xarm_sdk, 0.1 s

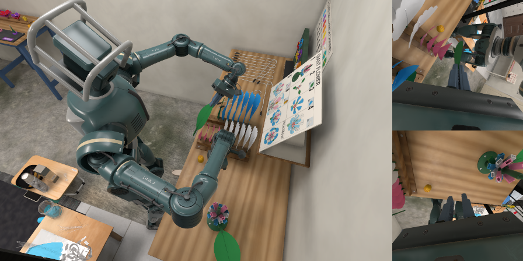R 417 -177 1013, -16 -2 -99, -3 -100 3, 20. L 457 137 1073, -61 -27 -75, -78 3 63, 1. Base. Camera 317 -602 1877, 4 59 -81, 99 -11 -3
right.set_servo_cartesian([417.4, -177.4, 1012.8, 178.3, 9.2, -1.7])
right.set_gripper_position(155)
left.set_servo_cartesian([457.2, 136.7, 1073.3, 139.9, -13.1, -81.2])
left.set_gripper_position(9)
base.move(0.0, 0.0, 0.0)

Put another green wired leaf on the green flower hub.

right.set_servo_cartesian([396.0, -123.3, 1019.8, 174.0, 5.4, 14.0])
left.set_servo_cartesian([462.8, 101.3, 1075.2, 133.0, -14.7, -70.7])
left.set_gripper_position(2)
base.move(-0.2, 0.1, 0.0)
